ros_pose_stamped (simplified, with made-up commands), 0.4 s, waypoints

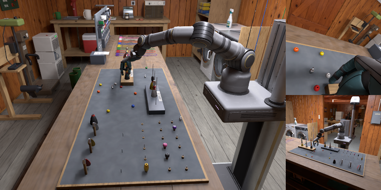R 605 -173 103, 10 17 -98, 75 -66 -3, 14, tips 13 21 105, 13 58 106, 5 37 62. Base. Camera 572 907 535, -5 -88 -46, -100 6 0
pose: {position: {x: 0.6050, y: -0.1726, z: 0.1027}, orientation: {x: -0.906, y: -0.411, z: -0.084, w: 0.057}}
gripper: {position: 0.0137}
thumb: {thumb_x: 0.0126, thumb_y: 0.0209, thumb_z: 0.1048}
index: {index_x: 0.0131, index_y: 0.0580, index_z: 0.1057}
middle: {middle_x: 0.0052, middle_y: 0.0366, middle_z: 0.0623}
base: {forward: 0.0000, left: 0.0000, turn_left: 0.000}

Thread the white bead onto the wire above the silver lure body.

pose: {position: {x: 0.6635, y: -0.2300, z: 0.0581}, orientation: {x: -0.972, y: -0.219, z: -0.088, w: 0.020}}
gripper: {position: 0.0138}
thumb: {thumb_x: 0.0128, thumb_y: 0.0203, thumb_z: 0.1048}
index: {index_x: 0.0122, index_y: 0.0586, index_z: 0.1056}
middle: {middle_x: 0.0051, middle_y: 0.0366, middle_z: 0.0624}
base: {forward: 0.0000, left: -0.0001, turn_left: 0.000}
